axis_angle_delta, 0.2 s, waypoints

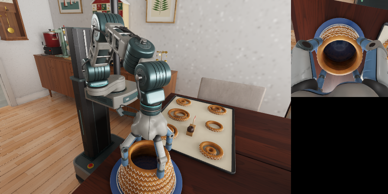R 514 -342 114, 0 0 -100, 55 84 0, 136, tips 0 -77 158, 79 0 158, 0 78 158, -77 0 158. Base. Camera 684 -660 478, -46 78 -41, 85 52 4

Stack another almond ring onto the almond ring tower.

position: -0.1 0.8 2.4; gripper: 15.2; thumb: 0.0 -1.0 0.0; index: 1.2 0.0 -0.1; middle: 0.0 1.2 -0.1; ring: -1.1 0.0 -0.1
base: 0.0 0.0 0.0
